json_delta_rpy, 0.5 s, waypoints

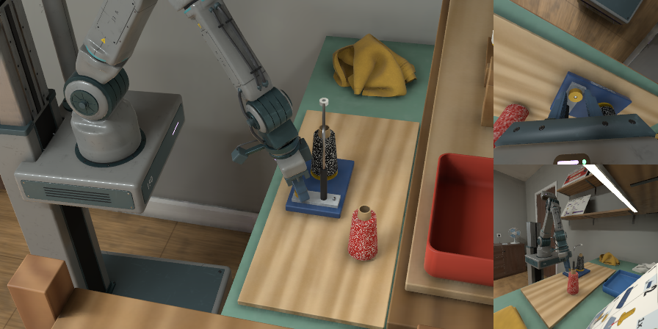R 524 -112 907, 22 11 -97, -47 88 -1, 34. Camera 732 -1211 1945, -21 73 -65, 97 22 -7

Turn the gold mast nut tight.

{"arm": {"position": {"x": 0.9, "y": -0.8, "z": 0.1}, "rotation": {"roll": 0.3, "pitch": 0.0, "yaw": 26.4}, "grip": 0.22}}
